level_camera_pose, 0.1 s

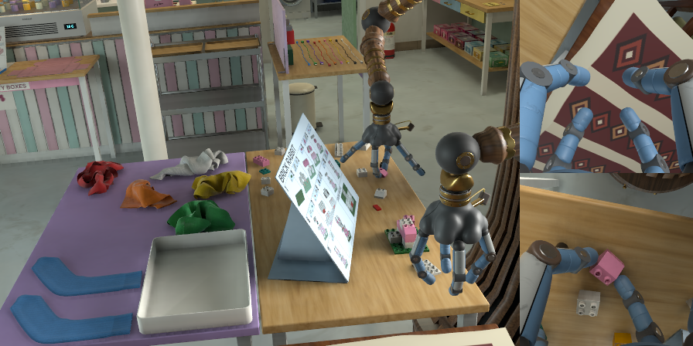R 358 888 1933, 0 100 0, -53 0 -85, 36, tips 0 -27 179, 143 0 160, 0 28 179, -146 0 157. L 344 750 1070, 0 100 0, 100 0 -9, 60, tips 0 40 179, 40 0 179, 0 -40 179, -40 0 179. Base. Camera 909, -3 41 91, 100 8 0
R590722733500600500447500415036t500500500i500500500m500500500r500500500 L586687517500600500600500491060t500500500i500500500m500500500r500500500 B500500500

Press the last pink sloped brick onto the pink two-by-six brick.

R590722733500600500447500415026t500505500i503500497m500494500r501500500 L586687518
